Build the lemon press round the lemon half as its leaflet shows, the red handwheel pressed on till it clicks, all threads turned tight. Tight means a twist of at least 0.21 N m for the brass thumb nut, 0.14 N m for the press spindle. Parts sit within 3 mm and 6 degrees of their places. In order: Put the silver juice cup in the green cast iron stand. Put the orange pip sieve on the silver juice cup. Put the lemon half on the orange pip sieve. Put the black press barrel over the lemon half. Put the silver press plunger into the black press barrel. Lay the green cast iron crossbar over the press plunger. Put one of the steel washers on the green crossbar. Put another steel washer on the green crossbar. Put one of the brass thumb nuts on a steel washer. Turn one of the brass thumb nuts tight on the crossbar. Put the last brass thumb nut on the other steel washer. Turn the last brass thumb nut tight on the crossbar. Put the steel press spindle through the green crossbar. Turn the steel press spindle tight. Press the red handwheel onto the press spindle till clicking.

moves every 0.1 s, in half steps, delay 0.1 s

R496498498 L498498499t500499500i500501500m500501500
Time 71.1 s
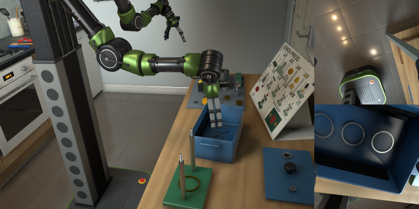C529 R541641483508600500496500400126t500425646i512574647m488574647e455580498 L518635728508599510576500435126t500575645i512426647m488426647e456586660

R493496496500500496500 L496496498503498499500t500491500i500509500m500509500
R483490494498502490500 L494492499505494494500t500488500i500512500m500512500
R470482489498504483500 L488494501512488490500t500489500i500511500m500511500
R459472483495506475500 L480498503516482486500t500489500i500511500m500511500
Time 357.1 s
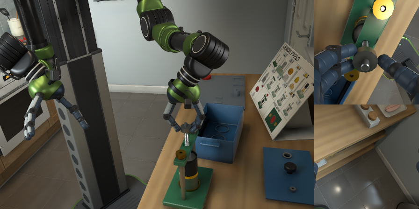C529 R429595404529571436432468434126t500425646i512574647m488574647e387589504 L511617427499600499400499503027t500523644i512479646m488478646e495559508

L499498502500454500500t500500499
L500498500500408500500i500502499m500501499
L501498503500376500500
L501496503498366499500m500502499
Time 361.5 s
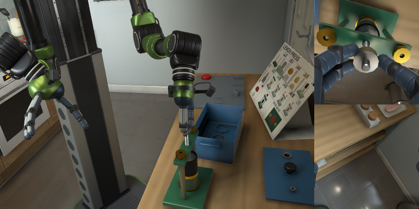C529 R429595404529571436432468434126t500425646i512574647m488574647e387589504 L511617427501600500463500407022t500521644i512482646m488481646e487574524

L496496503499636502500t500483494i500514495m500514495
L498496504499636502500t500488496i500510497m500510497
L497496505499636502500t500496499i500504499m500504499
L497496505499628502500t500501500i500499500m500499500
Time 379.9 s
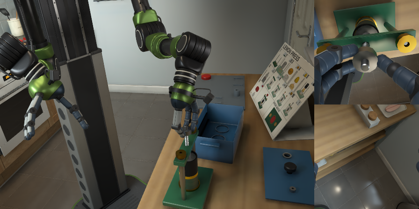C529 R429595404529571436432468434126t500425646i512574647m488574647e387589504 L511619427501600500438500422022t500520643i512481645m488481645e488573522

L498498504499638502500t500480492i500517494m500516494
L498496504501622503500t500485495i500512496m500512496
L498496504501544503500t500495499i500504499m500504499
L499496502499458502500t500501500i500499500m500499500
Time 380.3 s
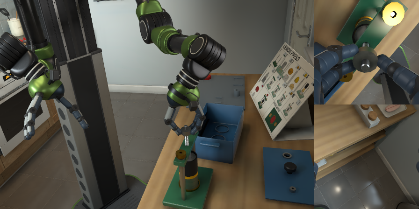C529 R429595404529571436432468434126t500425646i512574647m488574647e387589504 L511619427500600499401500488023t500521644i512481645m488481645e494563511

L501498503499394502500
L501498503499370502500
L501498503499364502500
L499498502500364500500t500501501i500499501m500499501
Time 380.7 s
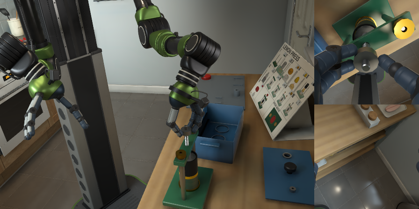C529 R429595404529571436432468434126t500425646i512574647m488574647e387589504 L511619427500600500431500427027t500523644i512480646m488479646e490571520

L502498501498364499500t500496500i500503500m500503500
L500498500498380499500t500490497i500508498m500508498
L499498502496456498500t500480492i500515495m500515495
L496498503498544499500t500475488i500520492m500521492
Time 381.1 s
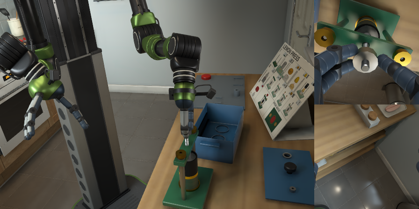C529 R429595404529571436432468434126t500425646i512574647m488574647e387589504 L511619427500600500491500400024t500521644i512480646m488479646e485576525

L496500503498608499500t500477489
L496498503500630500500t500476489i500520492m500521492
L497498505497636501500
L497498505499636502500t500479491i500518493m500518493
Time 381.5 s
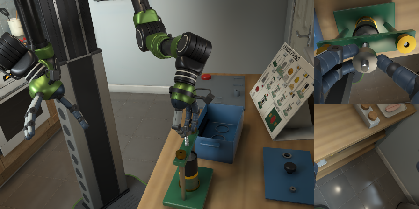C529 R429595404529571436432468434126t500425646i512574647m488574647e387589504 L511619427501600500429500429022t500520643i512482645m488480646e490571519

L497498505499636502500t500482493i500515495m500515495
L497498505499620502500t500487496i500511497m500511497
L497498505499544502500t500496499i500504499m500504499
L500498504499456502500t500501500i500499500m500499500
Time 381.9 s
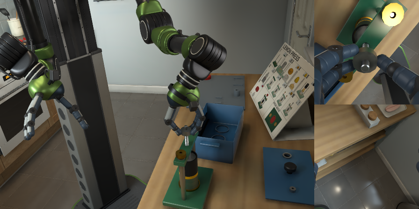C529 R429595404529571436432468434126t500425646i512574647m488574647e387589504 L511619427500600499401500488023t500520644i512481646m488480646e494563511

L501498503500392500500t500501500m500499500
L501498503500368500500
L501498503499362502500
L502498501497362501500t500502501i500499500m500499500
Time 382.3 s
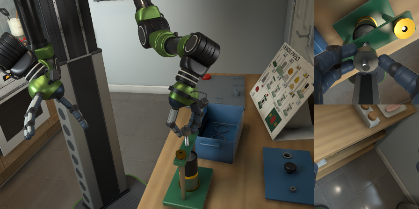C529 R429595404529571436432468434126t500425646i512574647m488574647e387589504 L511619427501600500424501435027t500523644i512480646m488478646e491569517

L502498501497364501500t500501502i500497501m500499501
L503498499496378498500t500502501i500498500m500502500
L500496500496456498500t500491497i500507498m500507498
L497496501496544498500t500479491i500517494m500516494
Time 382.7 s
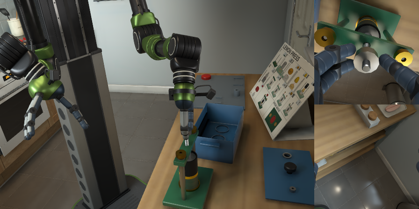C529 R429595404529571436432468434126t500425646i512574647m488574647e387589504 L511619427500600500491500400029t500525646i512478646m488478646e485576525

L498498504498608499500t500472486i500523491m500522491
L499498502500630500500t500474488i500521492
L498496504499636502500
L498496504499636502500t500481493i500515495m500515495
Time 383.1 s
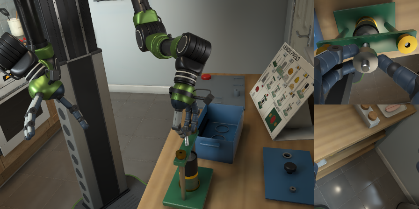C529 R429595404529571436432468434126t500425646i512574647m488574647e387589504 L511620427501600500437501422022t500520644i512482645m488481645e488573522

L497496505499636502500t500493498i500505499m500505499
L497496505499628502500t500501500i500499500m500499500
L497496505501590503500t500501500i500499500m500499500
L497496505501546503500
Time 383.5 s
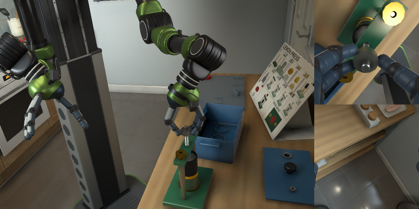C529 R429595404529571436432468434126t500425646i512574647m488574647e387589504 L511619427500600499400500491025t500522644i512480646m488480646e494563511

L498496504
hold
hold
L499498502500456500500t500499499i500502499
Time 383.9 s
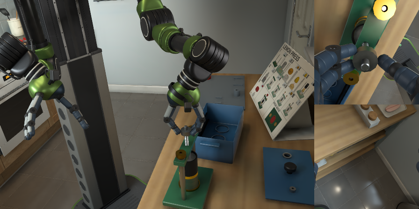C529 R429595404529571436432468434126t500425646i512574647m488574647e387589504 L511619427499600499400499503027t500523644i512479646m488479646e495559507

L500498500500412500500m500501499
L501498503500378500500m500502499
L501498503500370500500i500502499
L500498504498366499500
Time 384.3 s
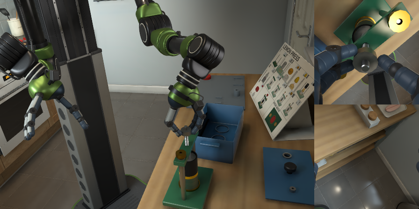C529 R429595404529571436432468434126t500425646i512574647m488574647e387589504 L511619427500600500417500445026t500523643i512480645m488479645e492568517

L499498502498366499500t500501501i500500501m500501500
L500498500496368498500t500493499i500505499m500505499
L500498500496382500500t500485495i500511497m500511497
L500498500496458500500t500476490i500519493m500518494
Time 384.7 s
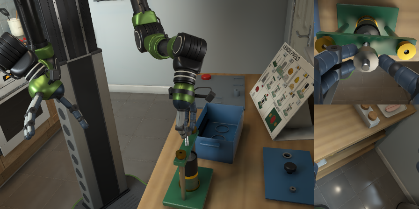C529 R429595404529571436432468434126t500425646i512574647m488574647e387589504 L511619427500600501472501404025t500522644i512481646m488480645e487574523

L499498502498542499500t500476489i500519492m500519493
L498498504498604499500t500476489i500521492m500520493
L498498504498626499500t500481492i500516494m500516495
L498498504499632502500t500482493i500515495m500514495
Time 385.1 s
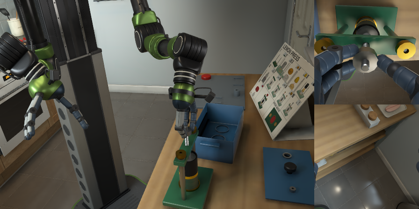C529 R429595404529571436432468434126t500425646i512574647m488574647e387589504 L511619427501600500451500413022t500520643i512482645m488481645e487574524

L498498504499632502500t500481493i500516495m500515495
L497498505499632502500t500481492
L497498505499616502500t500485495i500513496m500512497
L498498504499542502500t500495499i500504499m500504499
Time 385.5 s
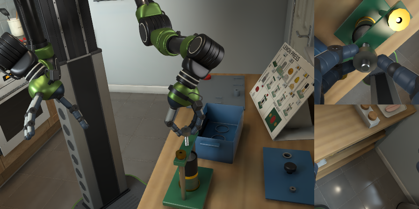C529 R429595404529571436432468434126t500425646i512574647m488574647e387589504 L511619427500600499403500474022t500520643i512481646m488481645e493565514

L499498502499458502500t500501500i500499500m500499500
L499498502500396500500
L501498503500372500500
L501498503500366500500
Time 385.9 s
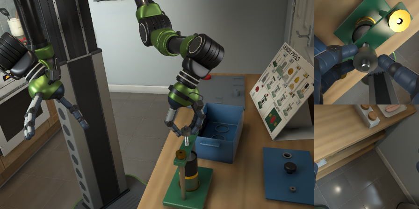C529 R429595404529571436432468434126t500425646i512574647m488574647e387589504 L511619427500600500411500454026t500522644i512480646m488479646e493566514

L502498501497366501500t500502501i500500501m500499500
L503498499497366501500t500497500i500503500m500502500
L501498498496382500500t500490498i500508498m500507499
L500496500496456498500t500481493i500515495m500515496
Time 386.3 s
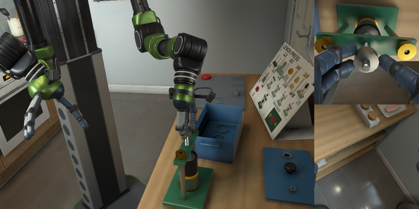C529 R429595404529571436432468434126t500425646i512574647m488574647e387589504 L511620427500600501472501404026t500523644i512480646m488479646e487574524

L497496501496542498500t500475488i500520491m500521492
L496498503498604499500t500477489m500520492
L496498503500626500500t500481492i500517494m500517494
L495496504499632502500t500479492i500518494m500518494
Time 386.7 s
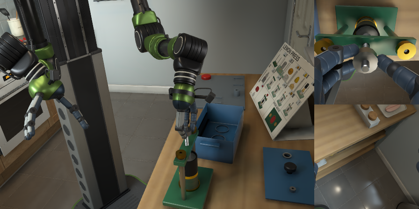C529 R429595404529571436432468434126t500425646i512574647m488574647e387589504 L511620427501600500451500413022t500520644i512482646m488481646e487574524

L497496505499632502500t500480492i500517494m500517494
L497496505499632502500t500484494i500514495m500514495
L497496505499616502500t500489496i500509497m500509497
L497496505499542502500t500496499i500503499m500503499
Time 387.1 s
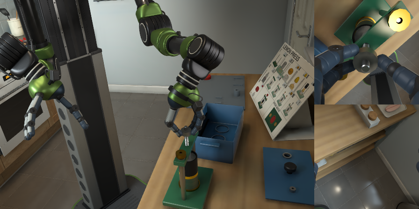C529 R429595404529571436432468434126t500425646i512574647m488574647e387589504 L511620427501600499403500474022t500520644i512482646m488481646e493565513

L498496504499456502500t500501500i500499500m500499500
L501496503500396500500t500502500i500499500m500499500
L501496503499374502500i500499500m500499500
L501498503497368501500
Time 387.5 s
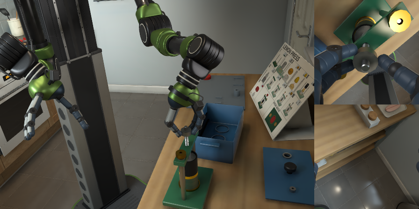C529 R429595404529571436432468434126t500425646i512574647m488574647e387589504 L511620427500600500411500454027t500523644i512480646m488478646e493566514

L500498500498366499500t500502501
L500498500498366499500t500500501i500498500
L503498499498380499500t500498500i500503499m500502500
L500498500496456498500t500488496i500511497m500510498
